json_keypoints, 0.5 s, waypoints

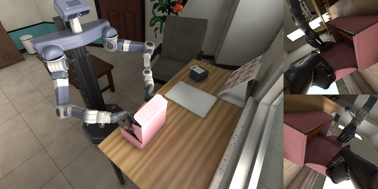R 685 -118 950, 97 12 -21, -12 99 0, 0, tips 16 32 123, 21 44 123, 3 44 123, -12 47 122, -27 49 109. L 674 92 952, 98 0 -21, 0 100 1, 0, tips 16 -32 123, 21 -44 123, 5 -44 123, -12 -45 121, -27 -49 109. Base. Camera 1030 -390 1621, -51 50 -70, 71 70 -2
{"right": {"points": [568.3, -132.2, 975.9, 686.0, -127.5, 950.5, 683.5, -107.6, 950.5], "thumb": [15.7, 32.0, 122.6], "index": [20.7, 43.7, 123.3], "middle": [3.4, 44.1, 123.4], "ring": [-12.3, 46.9, 122.0], "little": [-27.3, 49.3, 109.0]}, "left": {"points": [556.6, 92.0, 976.4, 674.1, 101.6, 951.8, 674.0, 81.6, 951.7], "thumb": [15.9, -31.8, 122.8], "index": [20.7, -43.5, 123.2], "middle": [4.8, -43.8, 123.2], "ring": [-11.8, -44.7, 120.9], "little": [-27.4, -48.6, 109.0]}, "base": [0.0, 0.0, 0.000]}

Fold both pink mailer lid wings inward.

{"right": {"points": [568.9, -131.9, 975.5, 686.5, -124.7, 950.7, 683.6, -104.9, 950.8], "thumb": [20.0, 64.3, 107.3], "index": [17.3, 24.7, 112.0], "middle": [5.6, 36.1, 118.7], "ring": [-12.3, 47.7, 122.0], "little": [-27.4, 50.1, 109.0]}, "left": {"points": [556.8, 84.9, 975.5, 674.1, 95.6, 950.9, 674.2, 75.6, 950.8], "thumb": [19.4, -64.6, 107.8], "index": [17.7, -22.5, 110.2], "middle": [5.8, -31.8, 114.2], "ring": [-11.8, -44.7, 119.9], "little": [-27.3, -48.5, 109.0]}}
